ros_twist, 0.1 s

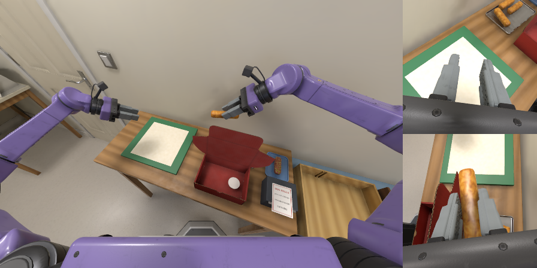R 500 -93 324, 11 73 -68, 99 -12 4, 25. L 567 295 249, 28 -77 -57, -94 -34 1, 30. Base. Head 0 52. Camera 126 0 665, 62 0 -78, 0 -100 0

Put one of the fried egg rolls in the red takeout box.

right_twist: {linear: {x: -0.133, y: 0.154, z: 0.078}, angular: {x: -0.03, y: -0.07, z: 0.13}}
right_gripper: {position: 0.024}
left_twist: {linear: {x: 0.000, y: 0.000, z: 0.000}, angular: {x: 0.00, y: 0.00, z: 0.00}}
left_gripper: {position: 0.030}
cmd_vel: {linear: {x: 0.000, y: 0.000}, angular: {z: 0.00}}
head: {pan: 0.00, tilt: 0.00}
